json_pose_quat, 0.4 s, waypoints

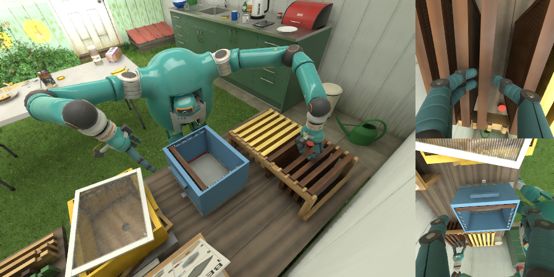R 451 -249 1060, -9 36 -93, -97 -22 1, 126, tips 0 -75 146, 12 74 146, -12 74 146. L 575 402 868, 11 1 -99, -97 -24 -11, 28, tips 0 23 145, 12 -22 147, -12 -22 146. Base. Camera 933 -159 1528, -68 21 -70, 37 93 -8
{"right": {"position": [0.451, -0.249, 1.060], "rotation": [0.116, -0.767, 0.612, 0.151], "gripper": 0.126, "thumb": [0.000, -0.075, 0.146], "index": [0.012, 0.074, 0.146], "middle": [-0.012, 0.074, 0.146]}, "left": {"position": [0.575, 0.402, 0.868], "rotation": [0.039, -0.786, 0.616, -0.039], "gripper": 0.028, "thumb": [0.000, 0.023, 0.145], "index": [0.012, -0.022, 0.147], "middle": [-0.012, -0.022, 0.146]}, "base": [0.000, 0.000, 0.000]}

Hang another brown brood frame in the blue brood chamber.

{"right": {"index": [0.012, 0.074, 0.147]}, "left": {"position": [0.571, 0.401, 0.854], "gripper": 0.022, "thumb": [0.000, 0.019, 0.145], "index": [0.012, -0.017, 0.146], "middle": [-0.012, -0.018, 0.146]}}
